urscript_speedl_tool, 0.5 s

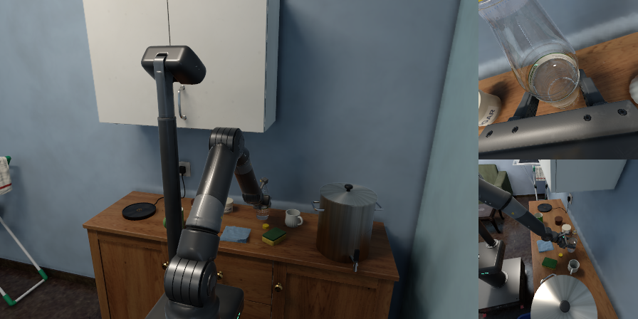R 116 688 1423, 27 57 78, 94 0 -33, 61. Camera 765, 0 31 95, 100 0 0

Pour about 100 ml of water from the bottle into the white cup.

speedl(in_tool([0.000, 0.000, 0.000, 0.00, 0.00, 0.00]), a=5)
rq_move(123)
